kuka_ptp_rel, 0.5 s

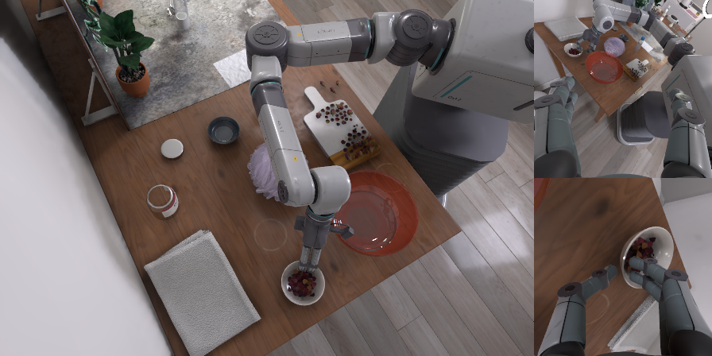R joints 93 74 -71 104 -104 69 -155, 657 -355 47, 44 5 -90, 89 10 44, 16, tips 0 -17 144, 12 16 146, -12 16 146. L joints 99 40 -41 92 -53 93 -109, 518 85 401, -21 -81 -55, -95 4 30, 126, tips 0 75 145, 12 -74 147, -12 -74 147. Torso joints 100. Camera 887 -451 950, -41 -5 -91, -26 96 6

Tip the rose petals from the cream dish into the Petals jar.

R: PTP_REL {A1 -0.67, A2 -0.47, A3 -0.32, A4 -0.59, A5 -0.56, A6 -0.88, A7 0.03}
R: GRIP(16.3)
R: SET_thumb({thumb_x 0.0, thumb_y 2.1, thumb_z 0.8})
R: SET_index({index_x 0.0, index_y -2.0, index_z 0.9})
R: SET_middle({middle_x 0.0, middle_y -2.0, middle_z 0.9})
